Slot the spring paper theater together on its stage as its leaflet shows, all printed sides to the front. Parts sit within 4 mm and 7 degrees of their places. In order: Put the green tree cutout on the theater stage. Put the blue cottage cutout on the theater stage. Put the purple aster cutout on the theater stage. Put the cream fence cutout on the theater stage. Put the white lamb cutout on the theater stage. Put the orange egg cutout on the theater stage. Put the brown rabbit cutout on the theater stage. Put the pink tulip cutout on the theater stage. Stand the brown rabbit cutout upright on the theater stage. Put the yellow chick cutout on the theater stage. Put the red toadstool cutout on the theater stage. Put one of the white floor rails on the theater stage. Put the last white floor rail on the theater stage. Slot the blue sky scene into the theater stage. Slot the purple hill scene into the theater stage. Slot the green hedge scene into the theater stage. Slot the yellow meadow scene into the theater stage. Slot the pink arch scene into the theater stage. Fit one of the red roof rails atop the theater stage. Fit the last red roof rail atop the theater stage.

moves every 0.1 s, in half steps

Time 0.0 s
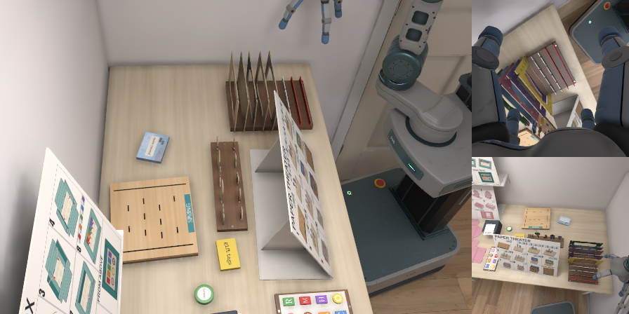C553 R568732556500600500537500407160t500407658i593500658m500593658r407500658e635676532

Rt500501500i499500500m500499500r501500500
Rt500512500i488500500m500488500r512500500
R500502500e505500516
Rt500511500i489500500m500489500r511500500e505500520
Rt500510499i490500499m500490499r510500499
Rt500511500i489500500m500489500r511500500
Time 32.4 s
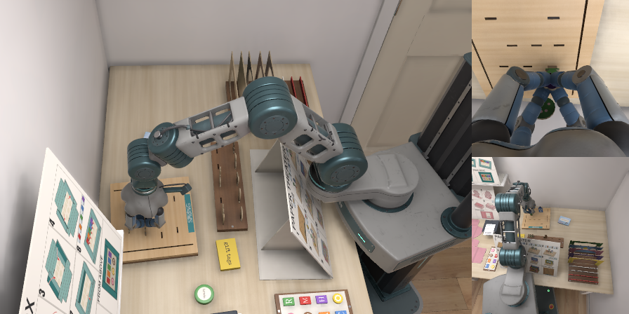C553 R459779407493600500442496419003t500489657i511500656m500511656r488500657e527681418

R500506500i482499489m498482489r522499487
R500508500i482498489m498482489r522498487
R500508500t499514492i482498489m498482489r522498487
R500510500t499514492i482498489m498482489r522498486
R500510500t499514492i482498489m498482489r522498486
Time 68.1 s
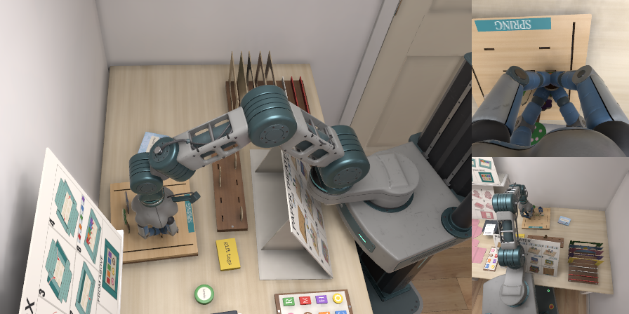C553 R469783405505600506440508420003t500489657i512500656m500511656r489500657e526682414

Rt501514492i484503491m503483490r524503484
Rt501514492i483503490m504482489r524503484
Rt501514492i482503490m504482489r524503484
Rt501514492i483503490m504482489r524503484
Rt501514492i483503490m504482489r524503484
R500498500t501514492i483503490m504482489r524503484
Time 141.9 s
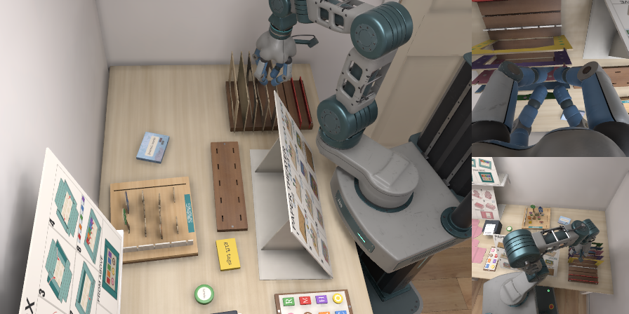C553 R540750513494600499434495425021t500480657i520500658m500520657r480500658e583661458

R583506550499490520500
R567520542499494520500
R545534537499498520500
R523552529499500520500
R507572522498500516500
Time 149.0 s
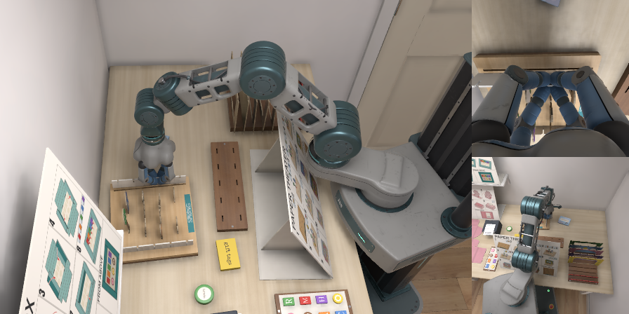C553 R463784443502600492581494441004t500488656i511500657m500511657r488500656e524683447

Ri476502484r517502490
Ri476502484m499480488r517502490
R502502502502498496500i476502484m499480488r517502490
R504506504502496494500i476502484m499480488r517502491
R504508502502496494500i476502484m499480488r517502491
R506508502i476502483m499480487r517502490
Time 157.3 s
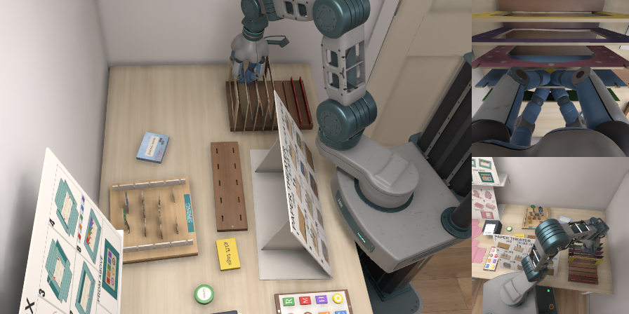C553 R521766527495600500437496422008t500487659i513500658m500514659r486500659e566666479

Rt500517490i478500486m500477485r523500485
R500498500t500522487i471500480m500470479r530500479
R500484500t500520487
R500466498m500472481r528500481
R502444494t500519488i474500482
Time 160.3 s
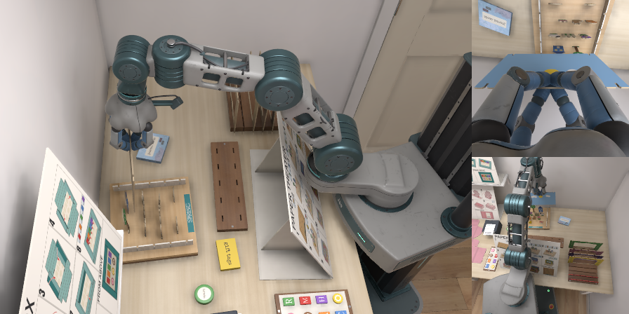C553 R450732429488599500445493417003t500489657i511500657m500511657r489500657e529677431

R456558429498498502500
R472568441498500500500
R485568460500500496500
R491564476500500492500i474499482r528499481
R492550488500500492500
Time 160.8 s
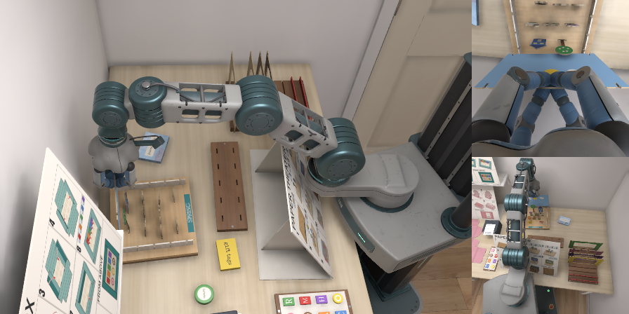C553 R443749415491600499445495417003t500489657i511500657m500511657r489500657e520687424

R494534498
R498516500500500498500
Rt500518489i474499482m499472481r528499481
Ri474499482m499472481r528499481
Ri474499482m499472481r528499481
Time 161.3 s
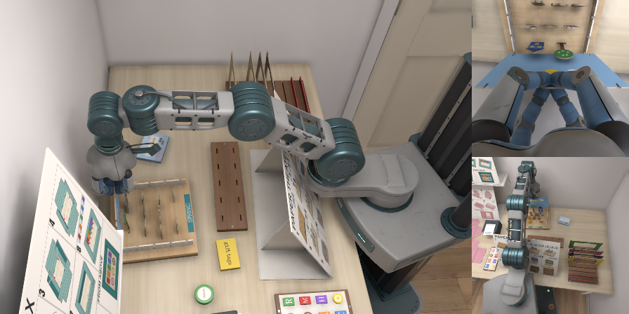C553 R442754415494600499445496417003t500489657i511500657m500511657r489500657e518691424

R500500502i474499482m499472481r528499481
R498504502500502500500i474499482m499472481r528499481
R496508504500504500500i474499482m499472481r528499481
R498508502500504500500i474499482r528499480
R498506502i474499482m499472480r528499480
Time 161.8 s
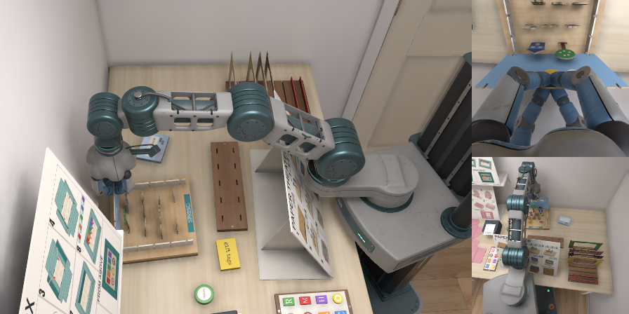C553 R442755415494600499443496418003t500489657i511500657m500511657r489500657e517691424

R500506500i474499482m499472480r528499480
R500508500i474499482m499472481r528499481
R500508500i474499482m499472481r528499481
R500508500i474498482m499472481r528499481
R500508500i474498482m499472481r528498481
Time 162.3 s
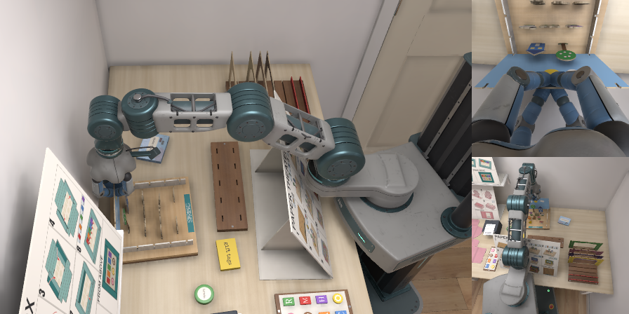C553 R441758415494600499443496418003t500489657i511500657m500511657r489500657e517692424

R500508500i474498482m499472481r528498481
R500508500i474498482m499472481r528498481
R500508500i474498482m499472481r528498481
R500508500i474498482m499472481r528498481
R498506500500500498500i474498482m499472481r528498481
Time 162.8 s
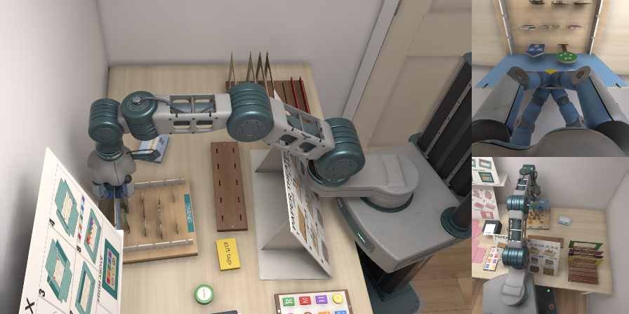C553 R441760415494600499443496418003t500489657i511500657m500511657r489500657e517692424

R496508502i474498482m499472481r528498481
R494510502500500496500i474498482m499472481r528498481
R496508502i474498482m499472481r528498481
R498508500i474498482m499472481r528498480
Ri474498482m499472481r528498480
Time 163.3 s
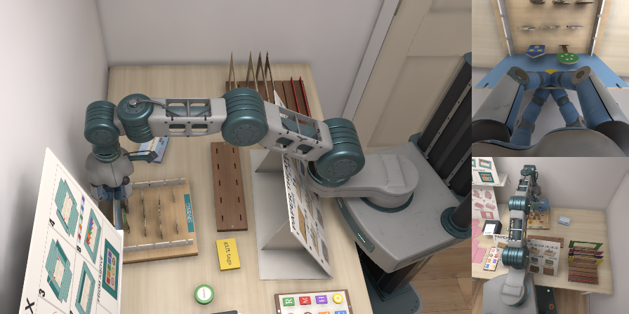C553 R441762415496600499443497418003t500489657i511500657m500511657r489500657e515696424

Ri474498482m499472481r528498481
Ri474498482m499472481r528498481
Ri474498482m499472481r528498481
Rt500515492i478498486m499477485r523498485
Rt500506497i491499495m500491495r509499495
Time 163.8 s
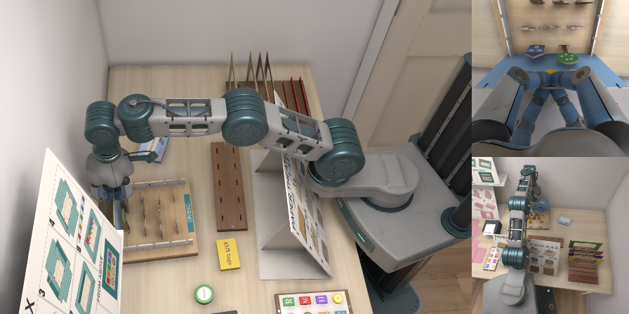C553 R441762415496600499443497418003t500489657i511500657m500511657r489500657e515696424

R500496500t500499500i501500500m500501500r499500500
Rt500497500i503500500m500503500r497500500
Rt500495500i505500500m500505500r496500500
Rt500489500i511500500m500511500r489500500
Rt500488500i513500500m500512500r488500500
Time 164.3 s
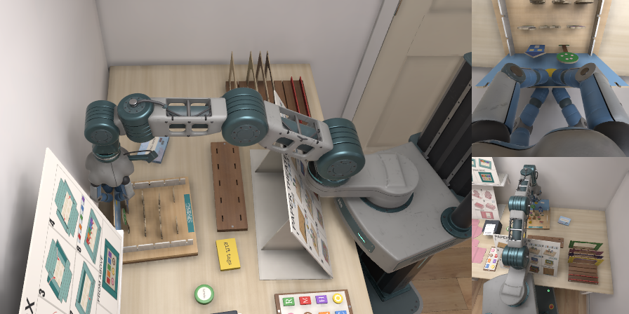C553 R441762415496600499443497418015t500483657i517500657m500517657r483500657e515696424

R500500500500500498500t500492500i508500500m500507500r492500500
Rt500498500i502500500m500502500r498500500
hold
R500498500
R500484500500500504500
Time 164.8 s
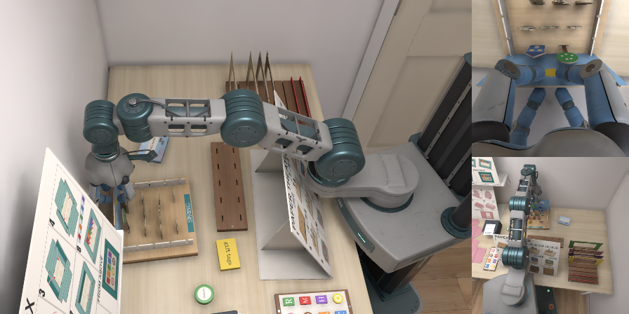C553 R440761415497600499443498418029t500476657i523500657m500524657r476500657e514697424

R502468502500500506500
R508460508
R514464518t500503500i497500500m500497500r503500500
R529476535500500496500t500505498i494500497m500493497r507500497
R546484555502502494500t500503500i498500500m500497500r503500500
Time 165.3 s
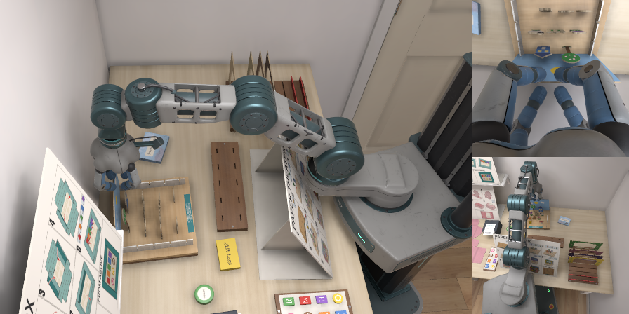C553 R445753421496600500443497418022t500480657i520500656m500520656r480500656e519689426

R558488570502502492500t500505498i492500497m500491496r509500496
R566490578500500492500t500499501i501500502m500501501r499500501
R570492582500500494500t500503499i495500498m500495498r505500498
R572494586t500498501i503500502m500504502r496500502
R570494584500502498500
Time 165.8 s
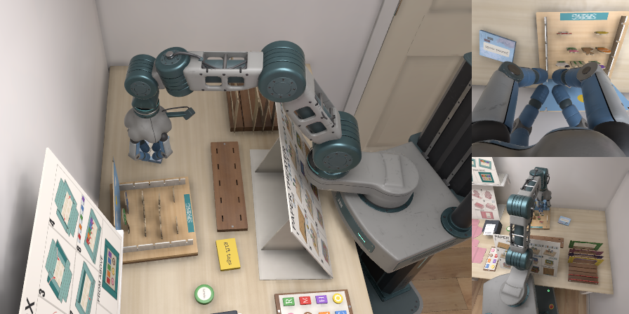C553 R463751442499600500442500419017t500481657i518500656m500517656r483500656e533674437

R570494584500504498500t500498501
R570494584i502500501
R570494584
R570496584500502498500
R572496584e555480538
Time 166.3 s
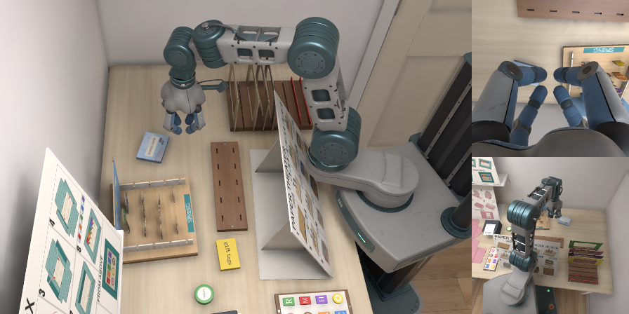C553 R480750462499600500440499420022t500480657i520500657m500520657r480500657e548666447

R572496584e553484537
R570494584502502500500e551488533
R570494582e547490529
R570496582500504498500
R570496584
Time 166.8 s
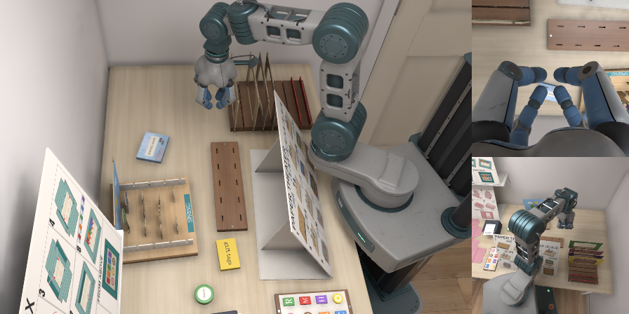C553 R501749487500600500438500421022t500480657i520500657m500520657r480500657e562663456

R570496584
R570496584
R570496584500502500500
R570496584
R570498582
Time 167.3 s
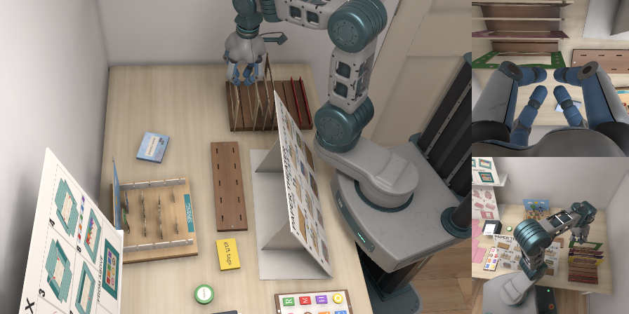C553 R518748507499600499438499422022t500480657i520500657m500520657r480500657e572662463

R568498580502502498500
R564498576
R554500565
R545504553
R529512535
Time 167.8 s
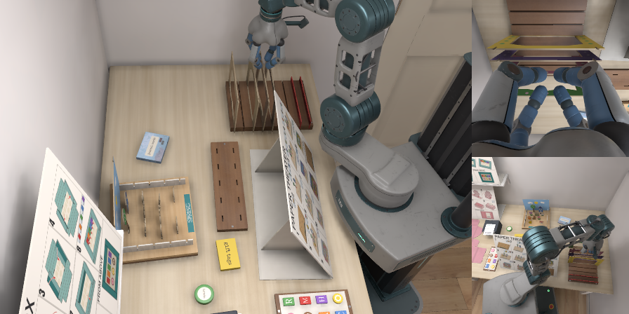C553 R535748527500600500437500422022t500480657i520500657m500520657r480500657e577662471

R517520520
hold
R502506500
hold
hold
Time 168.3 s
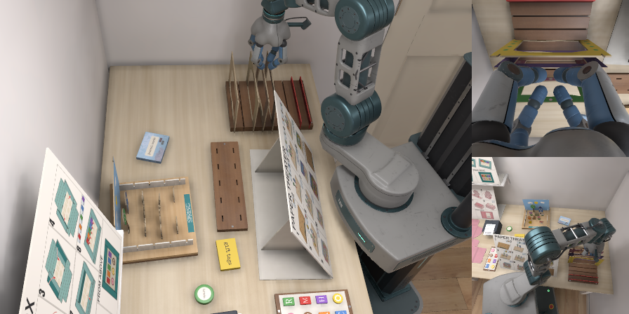C553 R536751528500600500437500422022t500480657i520500657m500520657r480500657e577662473

R498520502
R498540502
R500548502
R500546502
R500542500500500502500
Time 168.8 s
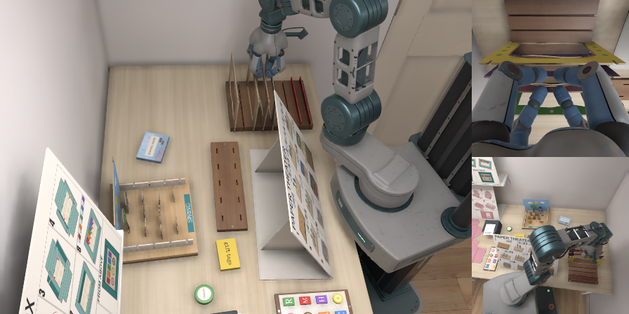C553 R536761529500600500437500422022t500480657i520500657m500520657r480500657e574663477

R500536500t500505500i495500500m500496500r504500500
R500524500
R500512500t500505500i495500500m500496500r504500500
Rt500505500i495500500m500496500r504500500
Rt500505500i495500500m500496500r504500500
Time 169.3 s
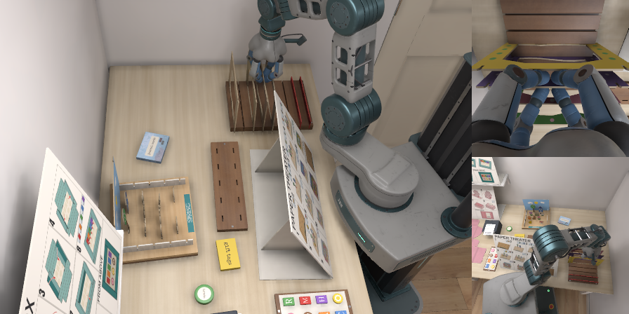C553 R536766529500600500437500422011t500486658i514500658m500516657r485500657e573664479

R500500498t500505500i495500500m500496500r504500500
Rt500501499i499500499m500499499r501500499
Rt500507495i489500493m500489493r512500493
Rt500514491i478500486m500478486r522500486
R500498500t500519488i472500480m500472481r528500481
R500484500i473500481m500474483
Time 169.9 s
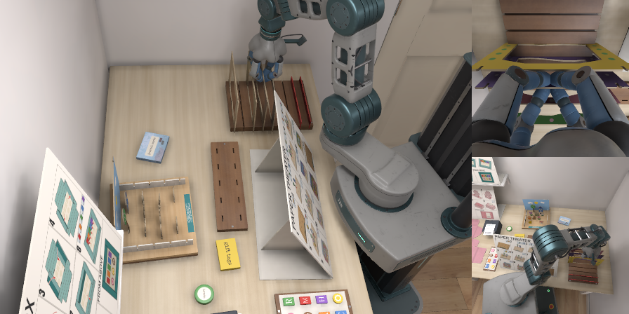C553 R536766528500600500437500422004t500489656i511500656m500512656r488500656e573664479

R500468500i474500482m500475484r525500483
R502448500t500517490
R504430496
R504412490
R503400482
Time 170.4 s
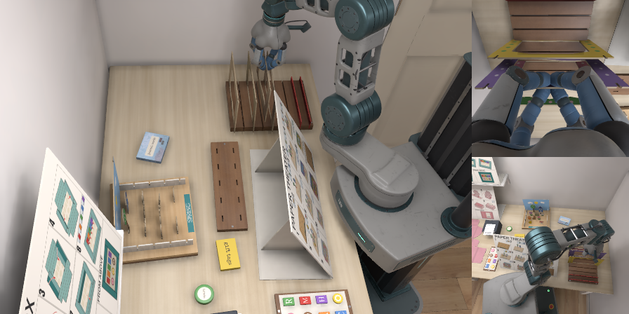C553 R536753528499600500437500422003t500489656i511500656m500512656r488500656e578662472

R497398472
R489402462
R471416451498498498500
R454430439
R440450430
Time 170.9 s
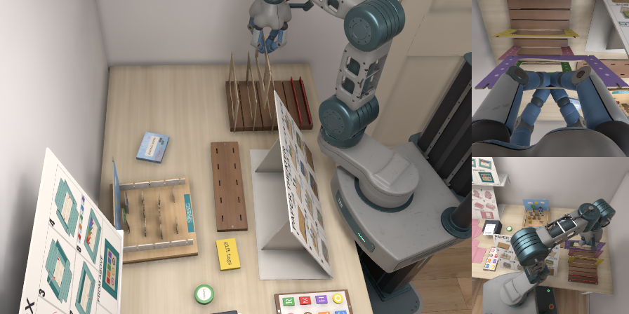C553 R531726516500600500437500422003t500489656i511500656m500512656r488500656e580661463

R432468422500498500500
R428484418500496500500
R428492416
R430500416498498500500
R430506416
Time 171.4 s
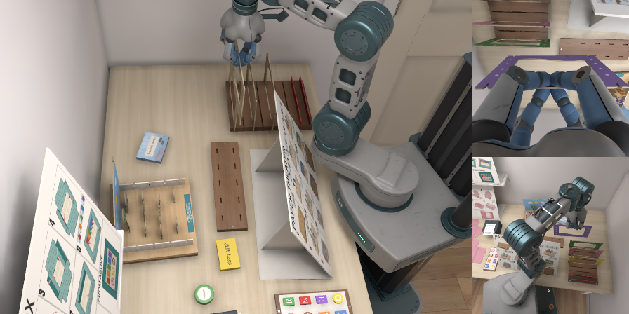C553 R512722495500600500439500421003t500489656i511500656m500512656r488500656e573661456

R430510418500496500500
R430514418
R432516416
R430516418500498500500
R430518418
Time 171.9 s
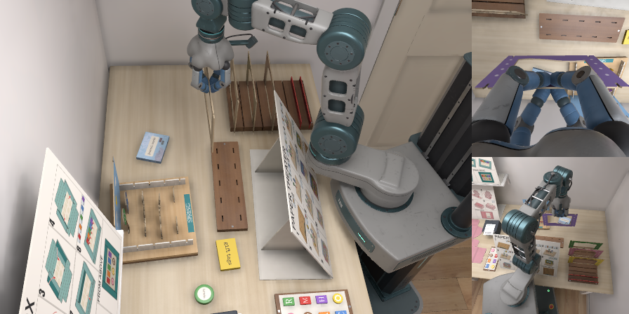C553 R496725475500600500440501420003t500489656i511500656m500512656r488500656e562662450

R430520418500496502500
R432520418
R432520418
R430522418498498502500
R430524418498496502500
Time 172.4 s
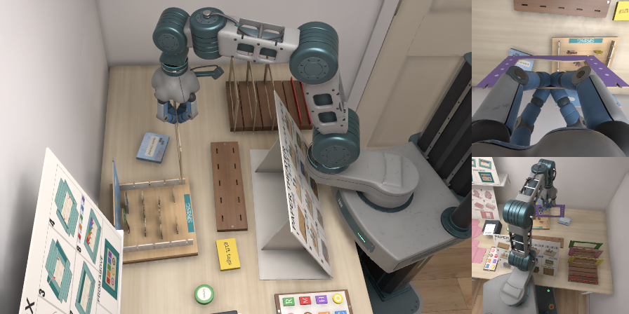C553 R475731451500600500443500418003t500489656i511500656m500512656r488500656e547666442

R432526420
R434528420500498504500
R436532420
R438534420500498504500
R446542423
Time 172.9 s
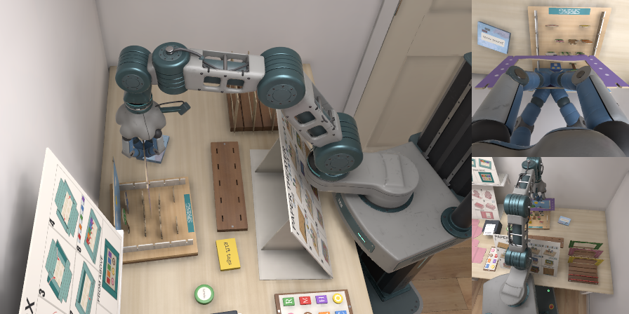C553 R457739429499600500444499417003t500489656i511500656m500512656r488500656e530676432

R458550431i473499482r525499484
R475552447500500500500
R487550464500500498500
R496542484
R500530496
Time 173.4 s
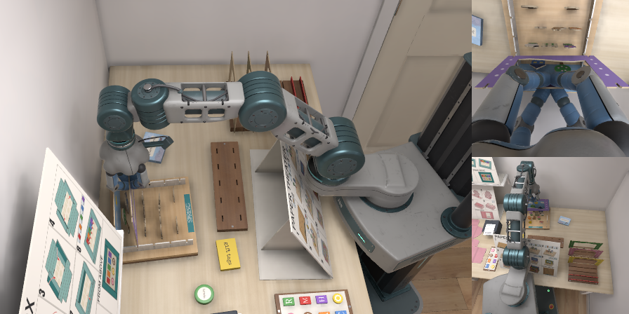C553 R451751417500600500444500417003t500489656i511500656m500512656r488500656e523684425

R500516500500500500500
Ri473499481r525499483
Ri473499481r525499483
Ri473499481r525499483
Ri473499481r525499483
R500502504500502500500i473499481r525499483
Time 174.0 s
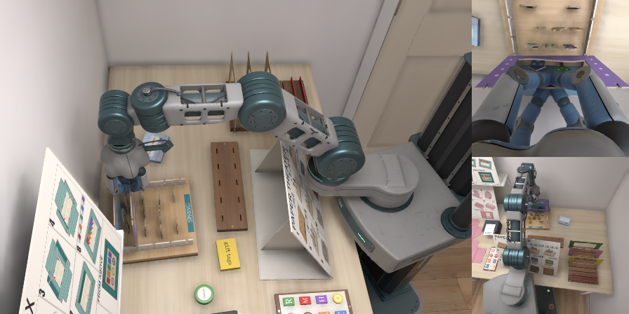C553 R451754417500600500444500417003t500489656i511500656m500512656r488500656e522684425

R500506506500504500500i473499481r525499483
R500508506i473499481r525499483
R500508502i473499481r525499483
R500508500i473499481r525498483
R500508500i473498481r525498483
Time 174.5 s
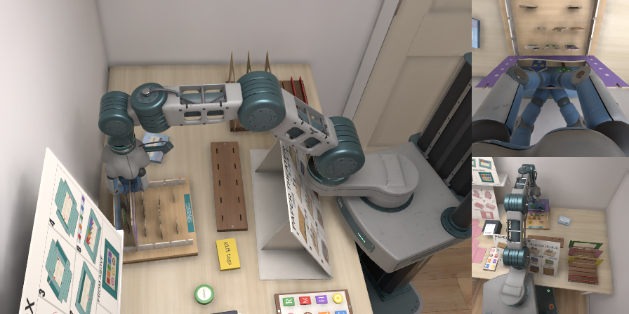C553 R451756417500600500443500418003t500489656i511500656m500512656r488500656e522684425

R500508500i473498481r525498483
R500508498i473498481r525498483
R500508498i473498481m501476484r525498483
R502508498i473498481m501476484r525498483
R502508498i473498481m501476484r525498483
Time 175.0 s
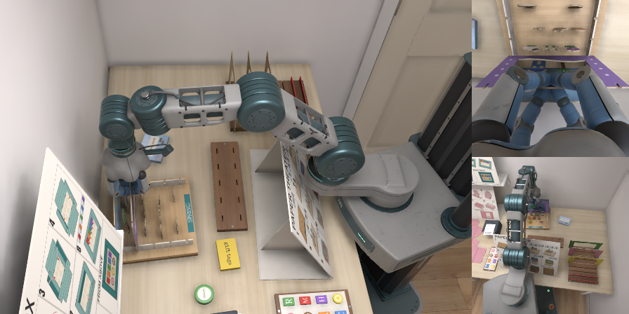C553 R451758417500600500443501418003t500489656i511500656m500512656r488500656e522685425

R500508498i473498481m501476484r525498483
R500508500498500500500i473498481m501476484r525498483
R500508502i473498481m501476484r525498483
R498508504i473498481m501476484r525498483
R498508502498500500500i473498481m501476484r525498483
